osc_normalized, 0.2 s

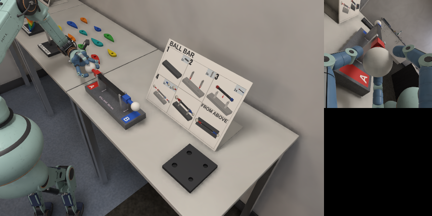R 273 -332 111, -77 -64 -1, -62 74 27, 57, tips 0 -36 146, 32 18 147, -32 18 146. Base. Camera -741 -649 820, 72 -2 -70, -3 -100 0

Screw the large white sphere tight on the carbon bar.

[0.000, 0.000, 0.000, 0.518, 0.419, -0.002, 0.29, 0.000, 0.007, 0.000, -0.014, -0.007, 0.000, 0.011, -0.002, 0.001, 0.000, 0.000, 0.000]
